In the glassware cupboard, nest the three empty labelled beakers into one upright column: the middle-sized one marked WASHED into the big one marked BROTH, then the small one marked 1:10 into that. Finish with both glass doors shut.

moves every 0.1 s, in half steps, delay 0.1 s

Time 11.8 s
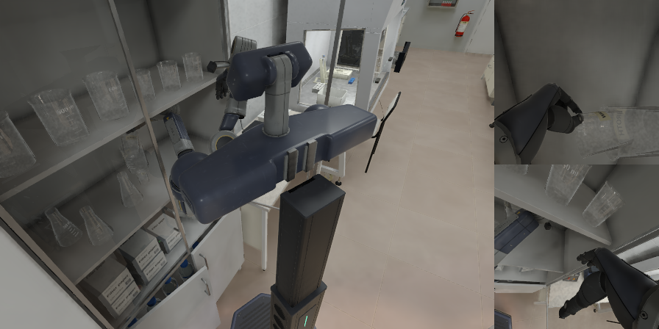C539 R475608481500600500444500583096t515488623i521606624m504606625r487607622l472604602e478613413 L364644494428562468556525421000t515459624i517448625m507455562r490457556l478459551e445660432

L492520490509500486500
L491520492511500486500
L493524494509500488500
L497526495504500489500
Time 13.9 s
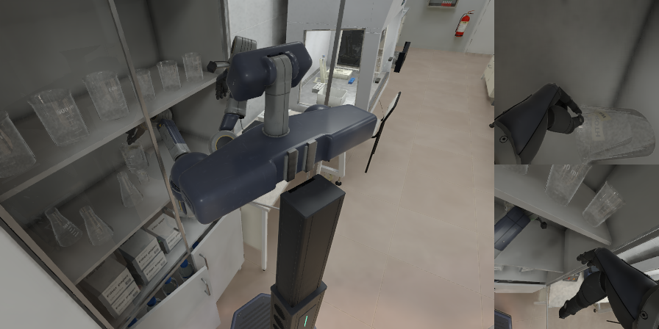C539 R475608481500600500444500583096t515488623i521606624m504606625r487607622l472604602e478613413 L362656493440575474560521423000t515462624i516446625m507455562r490457556l478459551e445662430

hold
Lt500501500i500498500m500500502r500501502l500501501
Lt500501501m500501505r500501504l500501503
Li499498500m500503506r500502507
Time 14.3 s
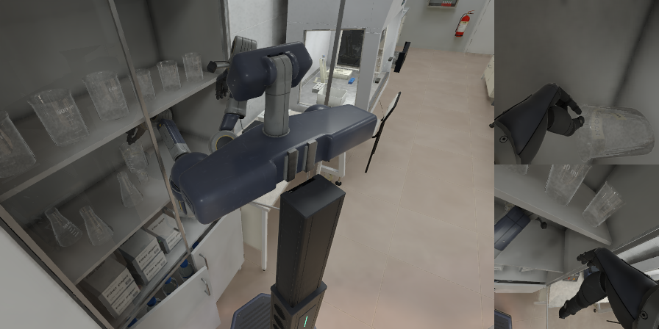C539 R475608481500600500444500583096t515488623i521606624m504606625r487607622l472604602e478613413 L362656493440575474560521423000t516463624i517444625m507455564r490458557l478459552e445662430

Lt499501500i499498500m500501506r500501506l501501505
L502494498m500500504r500500504
L503488497m500499504r500500502l500500503
L503480497502500502500r500500502l500500502
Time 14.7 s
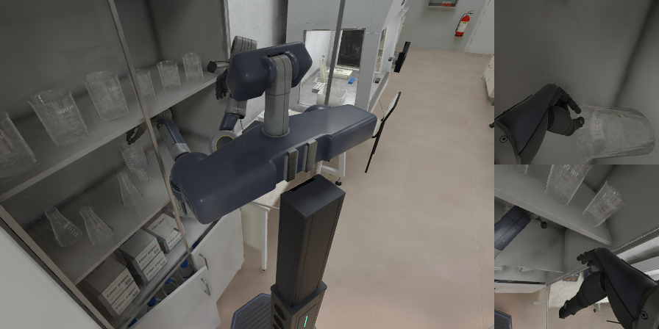C539 R475608481500600500444500583096t515488623i521606624m504606625r487607622l472604602e478613413 L362656493440575474560521423000t515464624i516442625m507457571r490459564l479460557e445662430

L503474497501500504500m500500502r500500502
L504472499499500506500m500500502r500500502
L506472501496500509500l501500501
L508480502496500509500
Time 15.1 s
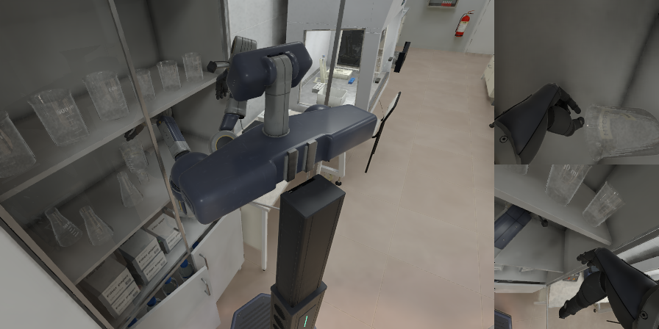C539 R475608481500600500444500583096t515488623i521606624m504606625r487607622l472604602e478613413 L362650493437573474559523423000t515465624i516442625m507457574r490459566l478460559e445661431

L506490499
L504496499
hold
L502498498
L505498487504498501500t500505500i499496500
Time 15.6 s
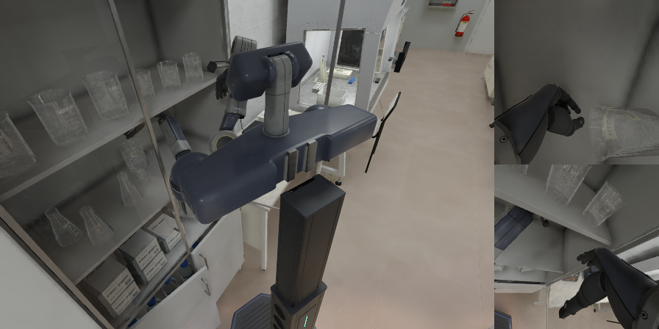C539 R475608481500600500444500583096t515488623i521606624m504606625r487607622l472604602e478613413 L362648493435571473558524422000t515465624i516442625m507457574r490459566l479460559e445660431

L509496467510496502500
L517496448516492503500
L524494434520490502500i500498500
L529498431523486499500
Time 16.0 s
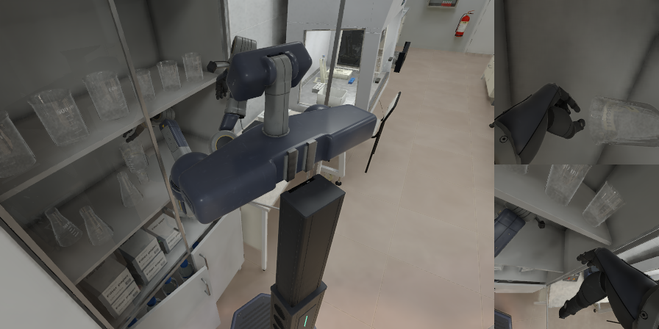C539 R475608481500600500444500583096t515488623i521606624m504606625r487607622l472604602e478613413 L365648485434572477561532427007t515469624i515438625m507457574r490459566l479460559e447665428

L533502433524482493500
L535508444521480488500
L534514458518480483500
L531520470516480481500e524500503
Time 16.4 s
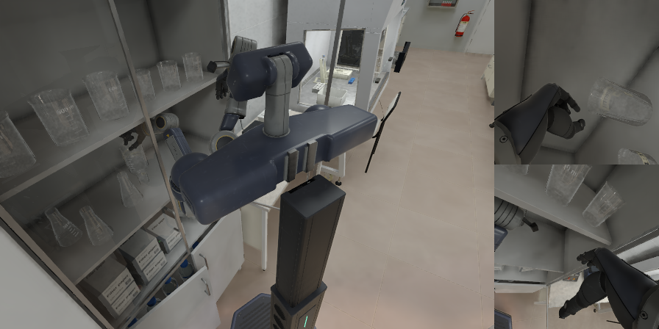C539 R475608481500600500444500583096t515488623i521606624m504606625r487607622l472604602e478613413 L372649472442579482572539442007t515469624i516437625m507457574r490459566l479460559e452673423

L528524475515478479500
L521532478513480478500
L512538480512480480500
L504546482514480483500
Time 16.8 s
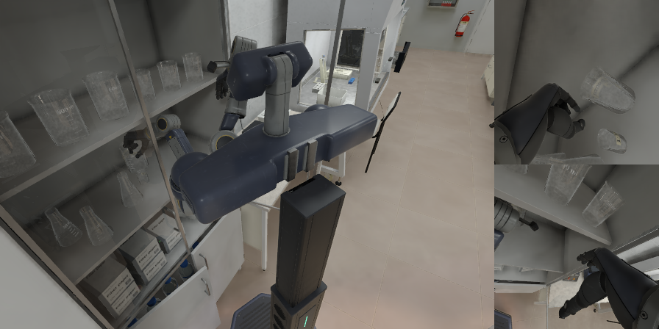C539 R476608481500600500444500583096t515488623i521606624m504606625r487607622l472604602e478613413 L377656467458589484585533459007t515469624i516437625m507457574r490459566l479460559e456674423

L496548483516482485500
L491544484513486488500
L491538486510490492500
L494526490507492495500
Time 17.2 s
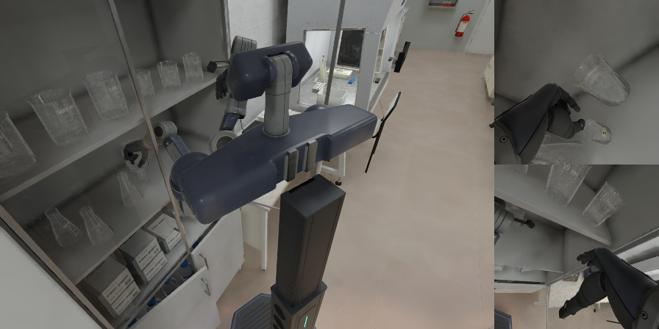C539 R475608481500600500444500583096t515488623i521606624m504606625r487607622l472604602e478613413 L376667464469595489592527473007t515469624i516437625m507457574r490459566l479460559e457676420

L499510496
hold
hold
L507502506500502498500
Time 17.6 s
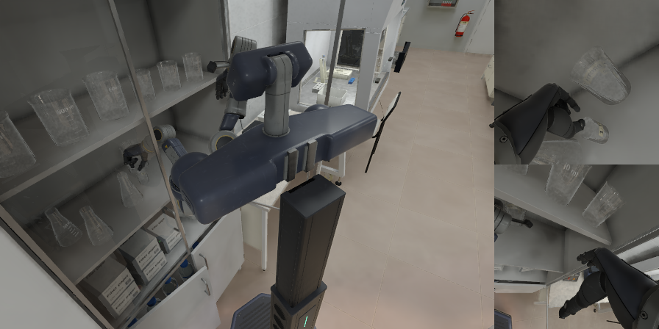C539 R475608481500600500444500583096t515488623i521606624m504606625r487607622l472604602e478613413 L375670463471595490594526476007t515469624i516437625m507457574r490459566l479460559e457678419

L510508510499504496500
L509512508497506493500
L503510503497506493500
L500510498497506493500
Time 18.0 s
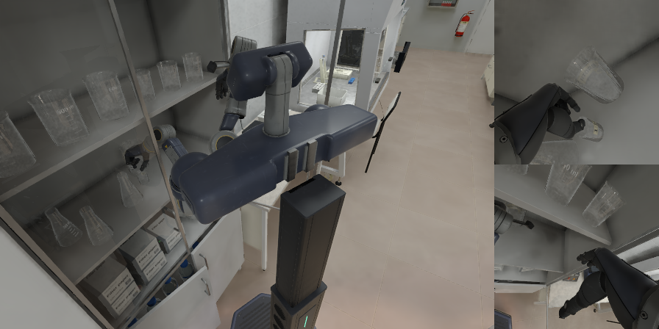C539 R475608481500600500444500583096t515488623i521606624m504606625r487607622l472604602e478613413 L377672465474596490594522473007t515469624i516437625m507457574r490459566l479460559e458677419

L502512498498504491500
L502514498499502494500
L502514498499502496500
L502510498
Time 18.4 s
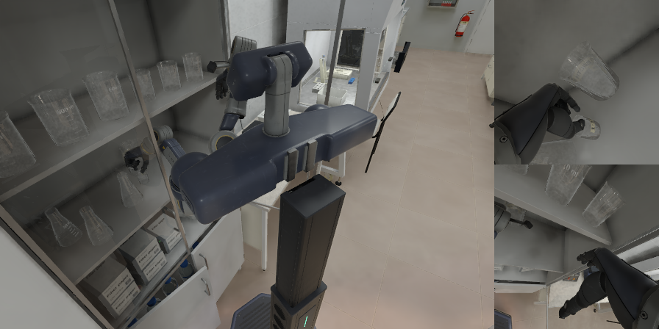C539 R475608481500600500444500583096t515488623i521606624m504606625r487607622l472604602e478613413 L377675465479597489594517470007t515469624i516437625m507457574r490459566l479460559e457677420

hold
hold
Lt500497500i500503500
Lt500496500i500504500
Lt500496500i500504500
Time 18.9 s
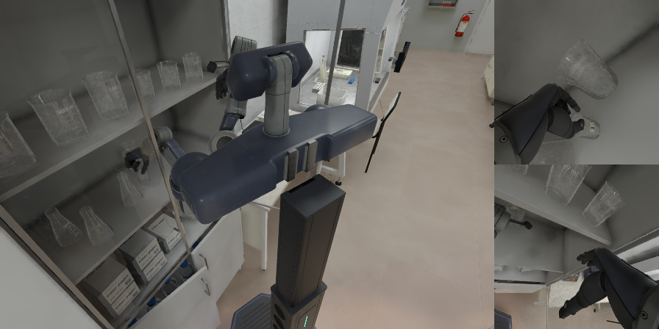C539 R475608481500600500444500583096t515488623i521606624m504606625r487607622l472604602e478613413 L377676465480597489594516469007t515469624i516438625m507457574r490459566l479460559e457677419

Lt500496500i500504500
Lt500497500i500504500
Lt500497500i500504500
Lt500497500i500505500
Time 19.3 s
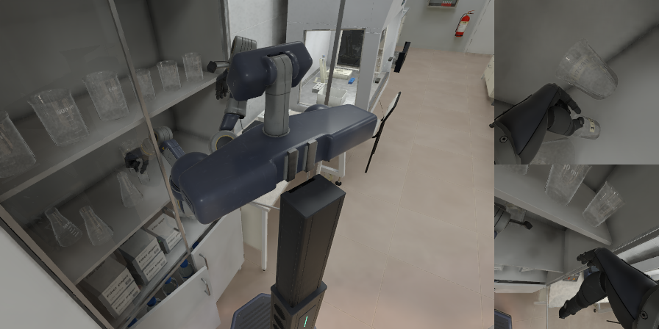C539 R475608481500600500444500583096t515488623i521606624m504606625r487607622l472604602e478613413 L377676465480597489594516469000t515464624i516443625m507457574r490459566l479460559e457677419

Lt500496500i500505500
Lt500496500
Lt501495498i501507497r500500499
Lt502484493i503517492m500500497r500500497l500500498
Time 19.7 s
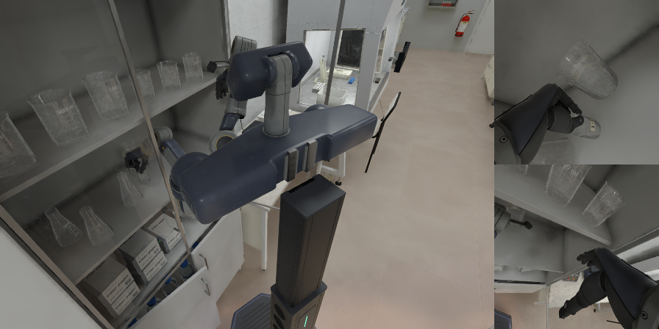C539 R475608481500600500444500583096t515488623i521606624m504606625r487607622l472604602e478613413 L377676465480597489594516469000t515462625i516446626m507457574r490459566l479460559e457677419

Lt503474488i505526486
L504496499t504472487i506527486m500500497r500500497l500500497
L507488497m500500497r500500497
L509478496m500500497r500500497l501499498
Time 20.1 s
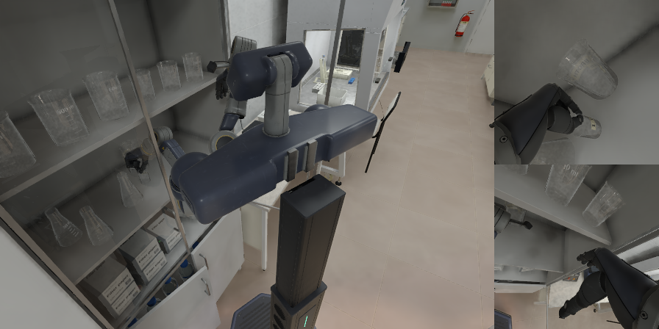C539 R475608481500600500444500583096t515488623i521606624m504606625r487607622l472604602e478613413 L377676465480597489594516470000t515460624i517448625m507456571r490460563l479460557e457677419

L511474496i506527485m500500497r500500497l501499498
L511474496m500500497r500500497l500499498
L509482498
Lm500500497r500499497l500500498
